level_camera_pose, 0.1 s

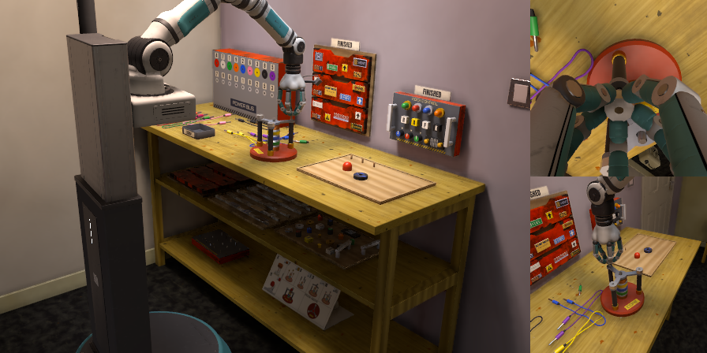R 111 530 2176, 0 100 0, -85 0 -53, 22, tips 0 -17 146, 18 -6 146, 11 16 147, -12 16 147, -19 -6 147. Base. Camera 704, 0 35 94, 100 -1 0
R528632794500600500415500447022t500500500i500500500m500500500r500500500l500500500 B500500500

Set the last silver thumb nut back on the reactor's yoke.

R528634794500600500415500447007t500511494i485503492m487488491r510487492l514508491
